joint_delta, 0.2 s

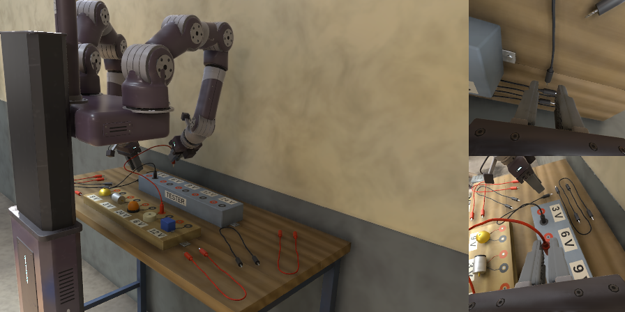R joints -12 56 22 122 -58 -60 157, 316 34 994, 10 77 -63, 99 -12 2, 12. L joints 33 29 83 74 -23 -30 -5, 338 317 887, 42 4 -91, -10 100 0, 27. Torso joints 891. Base. Camera -514 -1049 1348, 70 67 -25, 70 -71 5

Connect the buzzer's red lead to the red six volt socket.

R505530509478504478497489 L501501500500500500500500 B500500500
